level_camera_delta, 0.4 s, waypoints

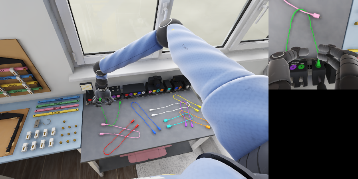R -210 862 596, -9 99 -5, -98 -10 -15, 25, tips 0 -24 159, 15 23 160, -15 23 160. Base. Head -16 49. Camera 961, 3 75 66, 100 -4 0

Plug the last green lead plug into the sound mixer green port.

R588518533502508492499t500500500i500500500m500500500 B500501500
